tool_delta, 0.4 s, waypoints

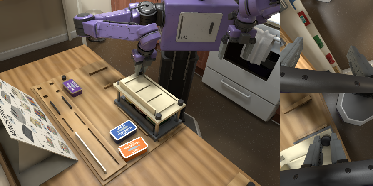R 26 610 832, -12 97 23, 90 1 43, 21. L 403 499 805, 0 100 0, 100 0 4, 94. Base. Camera 757, 3 67 74, 100 -4 0

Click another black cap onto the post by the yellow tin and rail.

R496500514500500500480 L500500500 B500500500
